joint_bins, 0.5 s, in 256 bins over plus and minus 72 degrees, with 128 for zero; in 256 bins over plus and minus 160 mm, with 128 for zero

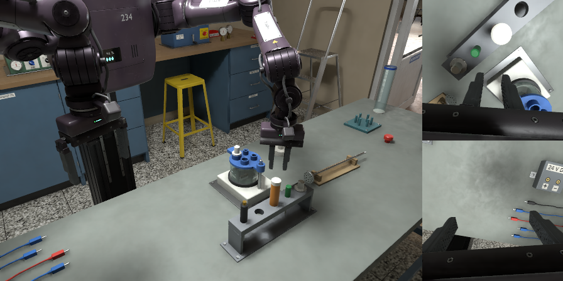R joints 131 53 -126 123 -76 19 148, 405 -233 307, 0 0 -100, 12 -99 0, 110. L joints 99 27 -120 75 -67 14 -97, 568 192 175, -1 0 -100, -82 -57 1, 27. Torso joints 827. Base. Camera 943 -444 650, -62 62 -48, 71 70 -2

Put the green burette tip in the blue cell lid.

128 128 128 128 128 128 128 255 120 113 124 100 131 136 118 62 128 128 128 128
